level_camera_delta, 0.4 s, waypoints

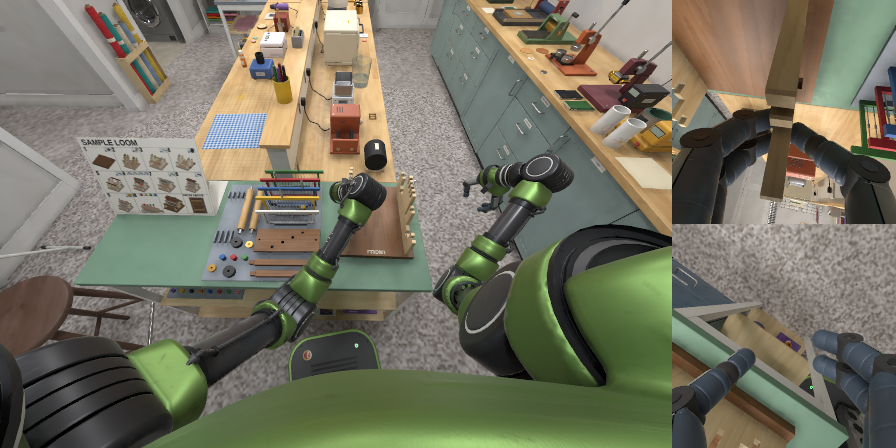R 468 604 462, 9 98 15, 64 6 -77, 46, tips 0 -32 146, 12 31 147, -12 31 147. L 47 612 495, 19 78 59, -98 13 14, 5, tips 0 11 145, 12 -11 146, -12 -11 147. Base. Camera 779, 0 85 52, 100 0 0

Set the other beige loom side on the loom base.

R500500500500500500501t500500500i500500500m500500500 L500502499500500500495t500473485i500527484m500527485 B500500500
